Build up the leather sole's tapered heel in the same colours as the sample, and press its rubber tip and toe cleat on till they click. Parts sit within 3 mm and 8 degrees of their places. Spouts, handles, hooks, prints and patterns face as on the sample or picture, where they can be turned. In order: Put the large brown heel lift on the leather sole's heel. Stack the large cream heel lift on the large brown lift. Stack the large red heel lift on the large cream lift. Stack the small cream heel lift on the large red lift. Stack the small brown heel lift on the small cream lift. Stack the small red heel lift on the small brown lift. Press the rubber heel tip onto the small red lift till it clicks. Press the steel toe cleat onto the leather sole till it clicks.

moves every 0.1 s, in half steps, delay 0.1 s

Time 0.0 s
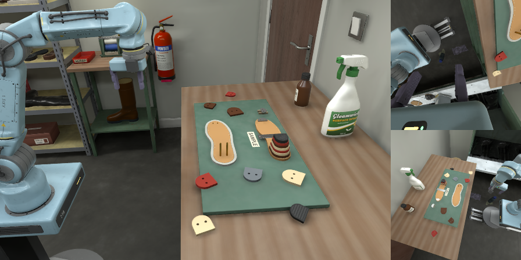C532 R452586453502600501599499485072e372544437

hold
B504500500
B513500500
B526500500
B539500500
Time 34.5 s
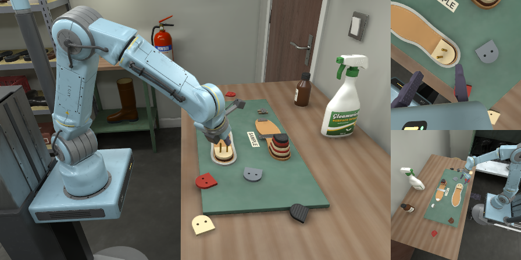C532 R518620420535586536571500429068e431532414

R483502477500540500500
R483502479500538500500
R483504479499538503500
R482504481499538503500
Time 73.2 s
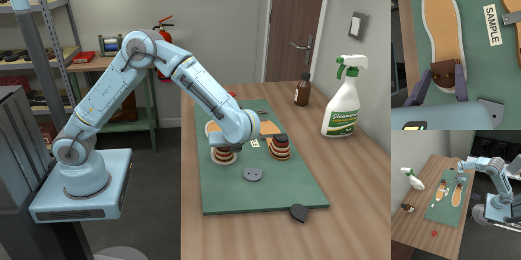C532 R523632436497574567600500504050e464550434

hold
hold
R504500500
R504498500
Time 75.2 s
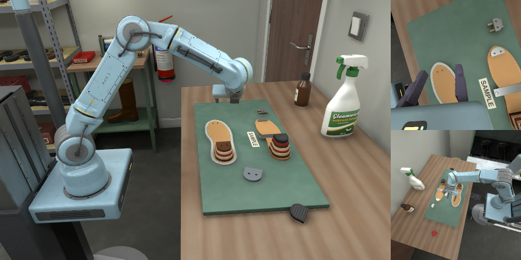C532 R533617492507578562599500488058e453546464

R516512605497510499500
R516516603497508499500
R515520606498508501500
R515520606498510501500
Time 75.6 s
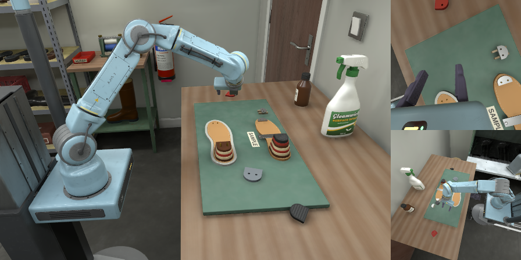C532 R536621515511579560598500481058e454552477

R514522604496510500500
R516524605496510500500
R516528603498508501500
R515532601498508501500
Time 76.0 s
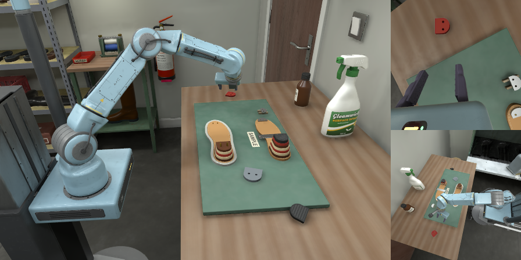C532 R539626538515581557597500474058e456563490

R515536597497510499500
R514538587497512499500e508568555
R512536570496514501500e505566547
R508534550496514501500
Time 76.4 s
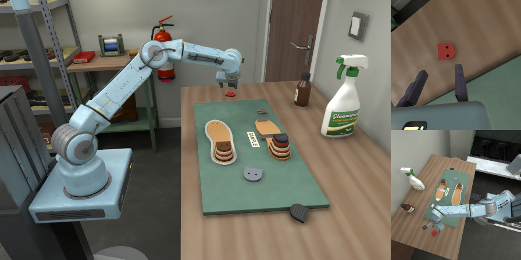C532 R542633558519582553594500466058e457578501

R506528528496514501500
R503518514498512501500
R501510504498508501500
R500504500
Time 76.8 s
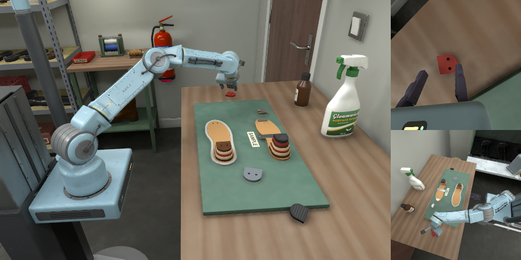C532 R543638562523584550591500458058e457583505

hold
hold
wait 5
R503504501
R506510504
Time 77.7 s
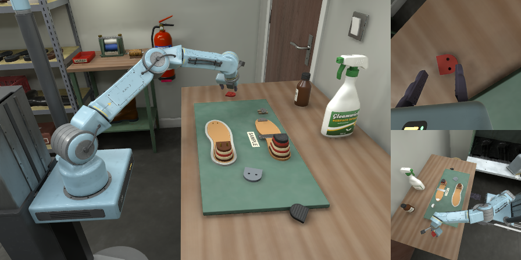C532 R543638562523584550591500458058e457583505

R509520507
R510526509500502500500
R507526508
R504522505
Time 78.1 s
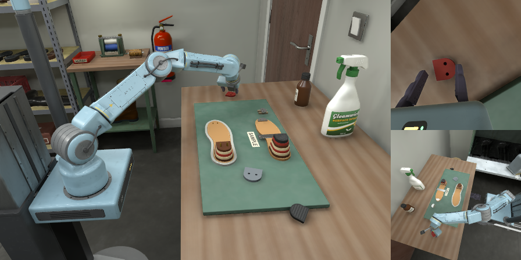C532 R545643564523584549590500457058e459587506

R503514501
R500508500
hold
hold
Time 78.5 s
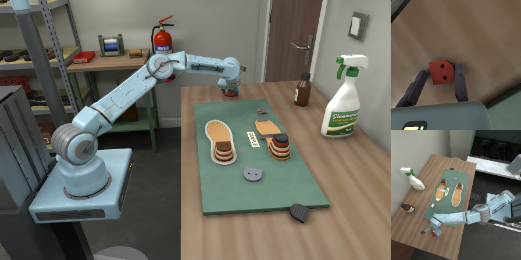C532 R545645564523584549590500457058e460589506

hold
R500500500500500500479
hold
hold
hold
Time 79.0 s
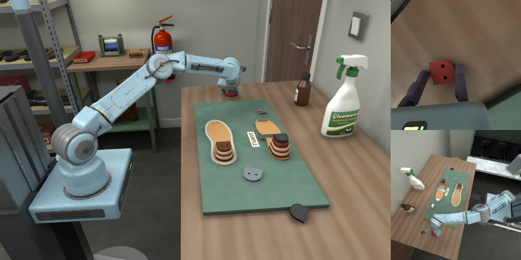C532 R545645564523584549590500457046e459588506

hold
hold
hold
R500498500
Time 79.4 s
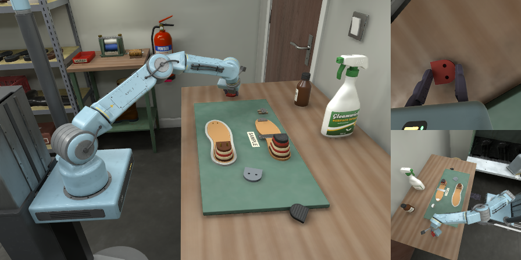C532 R545645564523584550590500457045e459588506

R500492500
R500482494
R497474486500504500500
R493468471500508500500
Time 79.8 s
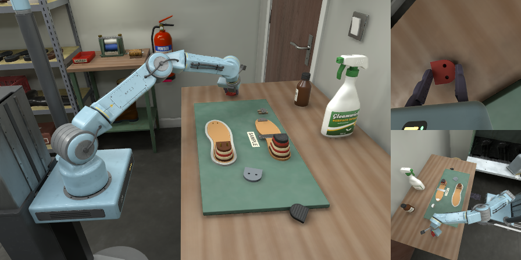C532 R545642562524584549590500456045e458586505

R489462455498510501500
R483458434498516501500
R479460416500520500500
R477464406500524500500
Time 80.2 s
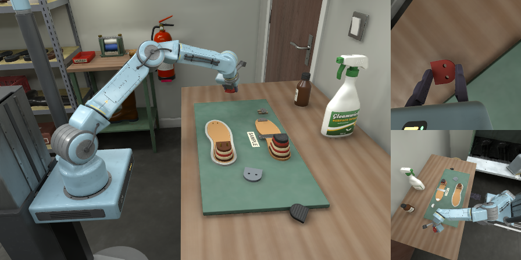C532 R541633549530584546584500446045e450571502

R476468402498524501500e451432478
R474472399498524501500e453438477
R474474397498526501500
R475478396500526500500
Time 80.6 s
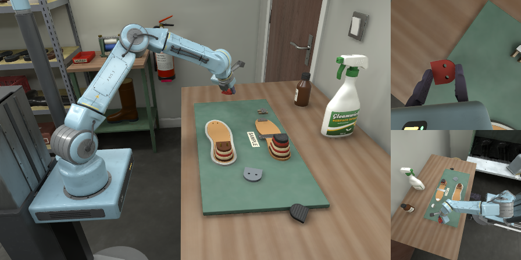C532 R536627526538584540572500431045e440556496

R474480397500526500500
R475482394498526501500
R474484397498526501500
R474486397498526501500
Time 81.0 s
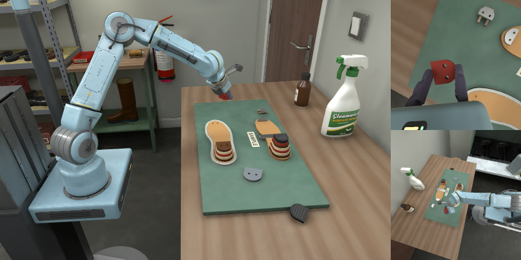C532 R530623504545584532558500418045e433546488

R475488394500526500500
R475490396500526500500
R473494395498526501500
R471496396498526501500
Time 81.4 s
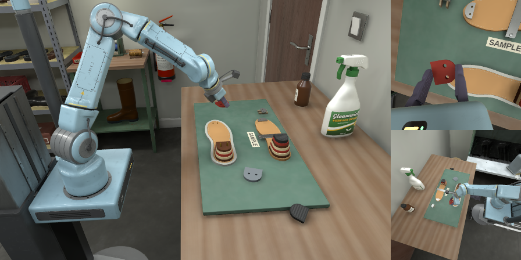C532 R524621480550584522540500409045e427538479

R473498395500526500500e482480470
R473502395500526500500e487484473
R473506395500528500500e490484469
R475508400498526501500e496486467
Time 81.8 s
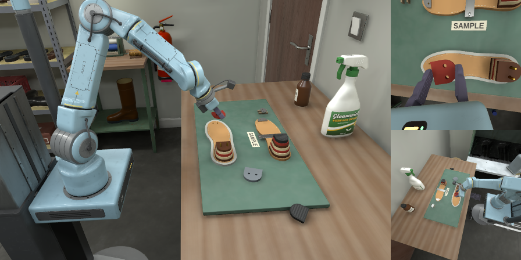C532 R517621457554584512521501402045e424534472

R476510409498524501500e499490470
R480510426500518500500e502492478
R482508442500514500500e504496483
R490504463500510500500e503498490
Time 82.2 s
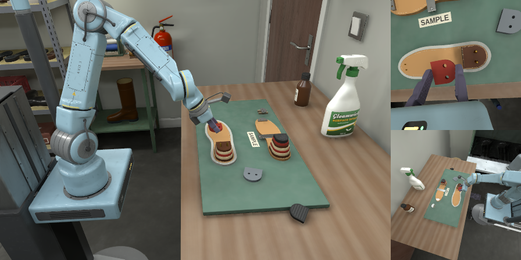C532 R512623440555584504507500400045e424532466

R495502482e502500495
Re502500499
hold
R500500500
hold
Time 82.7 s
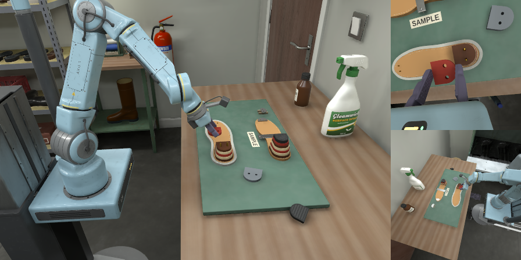C532 R512623438555584503505500400045e425532465

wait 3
R503500497500502500500
R507502491
R514504480
R520504469
R524504463500502500500
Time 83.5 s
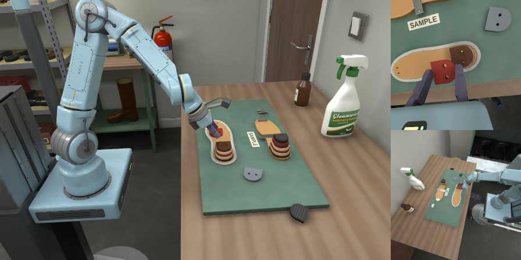C532 R514624435555584502504500400045e429533465

R523506465
R517508477500502500500
R508508486
R503508497
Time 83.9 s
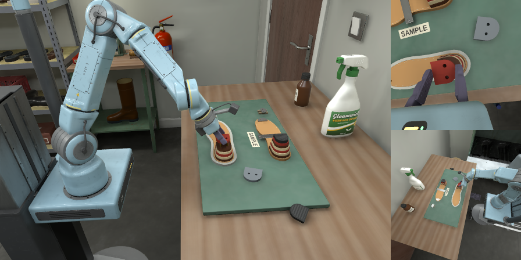C532 R518625429555584502503500400045e435535464

R502508499
R500510500
R500510500
hold
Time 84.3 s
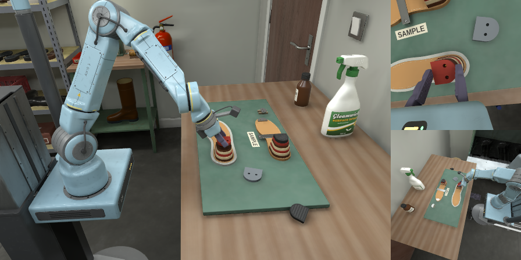C532 R518627428555584502503500400045e436536464

hold
hold
hold
R500506500
R500510500
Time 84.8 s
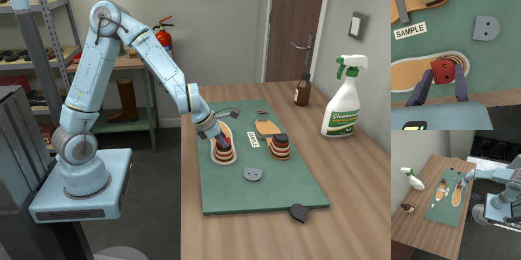C532 R518628428555584502503500400045e436536464

R500512500
R500510500
hold
hold
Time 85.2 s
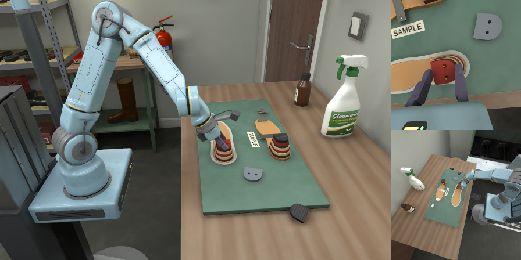C532 R518630428555584502503500400045e438537464

R500502500498500501510
hold
hold
hold
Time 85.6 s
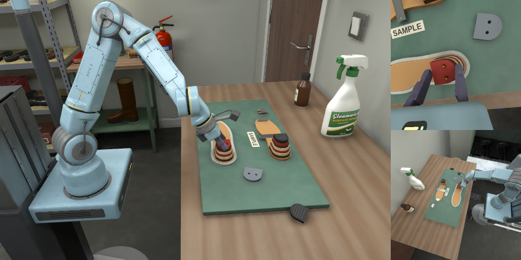C532 R518630428555584501503500400055e438537464

hold
R499500498
R500500496
R500496496
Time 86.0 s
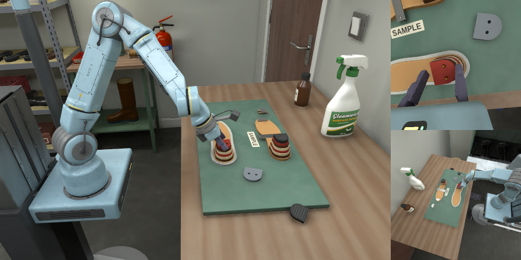C532 R518630428555584501503500400055e438537464

R499490498
R499476498
R504464494503502501500
R511456485503504501500
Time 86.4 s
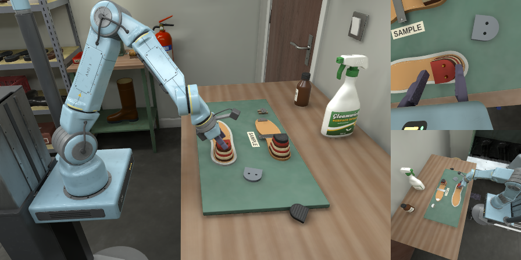C532 R518626427555584501503500400055e435535464

R520454473503506503500
R530462454504510505500
R542474435507514506500
R550490423508518505500
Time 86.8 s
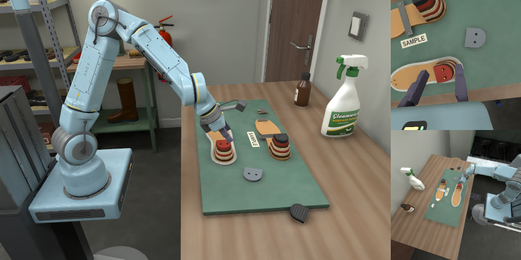C532 R523617419552585501496503400055e440538463

R553500415509520507500
R555510413509518507500
R555516413510518505500
R553522414510520505500
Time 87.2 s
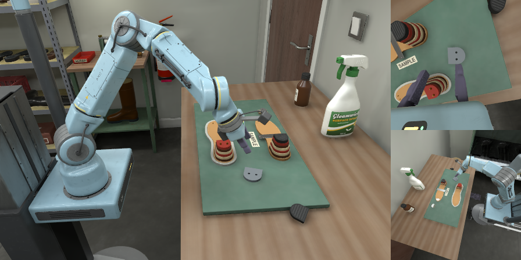C532 R535618401548588500482509402055e459548455

R553526415510520505500
R554534417510520503500
R552538418510520503500
R548540424511520502500
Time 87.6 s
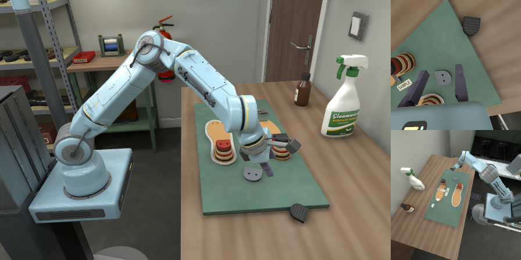C532 R546624382544590500467516407055e474561442

R545544427511518502500
R537544441511518500500
R530542454511520500500
R520534473508516499500
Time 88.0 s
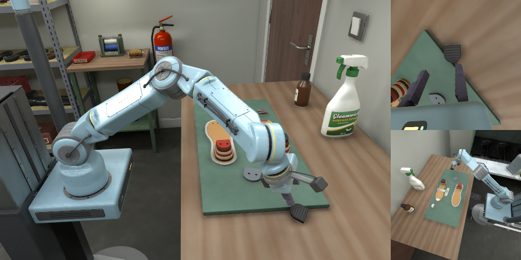C532 R555634368542591501453523415055e483575429

R510524486506512500500
R503514497504508499500
R501506497502506499500
R500502500
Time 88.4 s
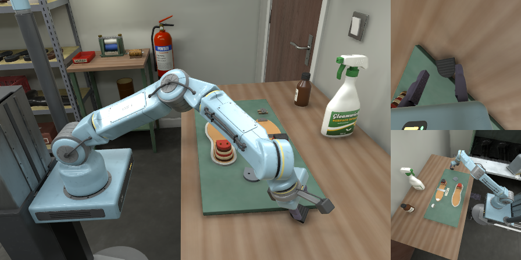C532 R557639365543590502446527420055e485578427

hold
hold
hold
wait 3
R503504501
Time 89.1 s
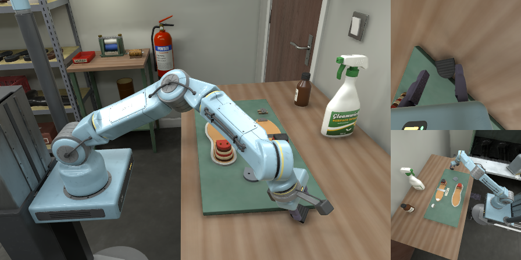C532 R557639365543590502446527421055e485578427

R505508502499500498500
R506516504
R505520507499500498500
R503520507
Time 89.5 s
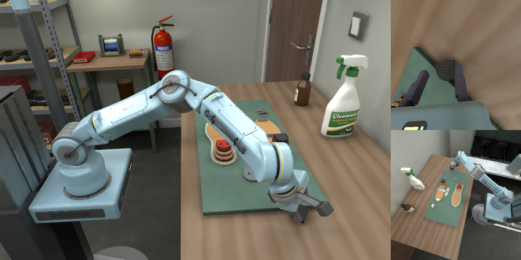C532 R558642366544590501446527421055e486579428

R502516506
R500512504
R499508503
hold
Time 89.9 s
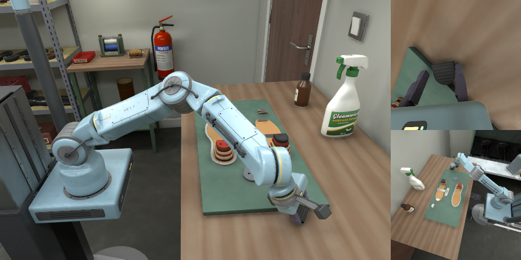C532 R559644367544590501446527420055e486580428

hold
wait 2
R500500500502500499477
hold
R500500500500500500500
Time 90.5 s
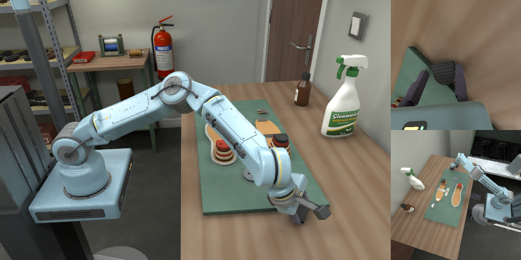C532 R558644367544590502446528421048e486580428

hold
hold
hold
R500498500
